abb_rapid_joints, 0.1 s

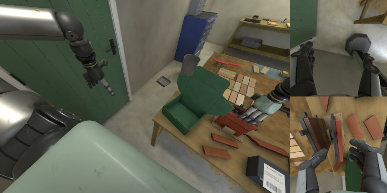R joints 116 34 -131 78 -68 26 -32, 624 -313 197, 1 0 -100, -96 28 -1, 58, tips 0 -39 145, 23 37 146, 0 37 146, -23 37 146. L joints 14 119 -11 131 -74 24 -142, 332 450 268, 0 0 -100, 0 -100 0, 126, tips 0 76 145, 23 -74 147, 0 -74 147, -23 -74 147. Torso joints 729. Base. Camera 120 40 671, 55 32 -77, 50 -86 0
T_ROB_R: MoveAbsJ [115.9,33.7,-131.0,78.1,-68.2,25.8,-32.1], vmax, fine, tool0;
T_ROB_R: g_MoveTo 58.3;
T_ROB_R: Set_thumb [0.0,-39.3,145.0];
T_ROB_R: Set_index [23.0,36.7,146.4];
T_ROB_R: Set_middle [0.0,36.7,146.4];
T_ROB_R: Set_ring [-23.0,36.7,146.4];
T_ROB_L: MoveAbsJ [14.3,119.5,-11.3,130.9,-73.7,24.3,-142.3], vmax, fine, tool0;
T_ROB_L: g_MoveTo 126.1;
T_ROB_L: Set_thumb [0.0,75.7,144.9];
T_ROB_L: Set_index [23.0,-74.1,146.5];
T_ROB_L: Set_middle [0.0,-74.1,146.5];
T_ROB_L: Set_ring [-23.0,-74.1,146.5];
Set_torso [729.3];
Set_base [0.0,0.0,0.0];

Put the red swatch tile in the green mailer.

T_ROB_R: MoveAbsJ [112.0,34.1,-128.7,77.1,-67.9,23.0,-32.6], vmax, fine, tool0;
T_ROB_R: g_MoveTo 43.6;
T_ROB_R: Set_thumb [0.0,-30.6,145.1];
T_ROB_R: Set_index [23.0,28.1,146.4];
T_ROB_R: Set_middle [0.0,28.1,146.4];
T_ROB_R: Set_ring [-23.0,28.1,146.4];
T_ROB_L: MoveAbsJ [14.2,119.5,-11.3,130.9,-73.7,24.3,-142.2], vmax, fine, tool0;
Set_base [0.0,0.1,0.0];
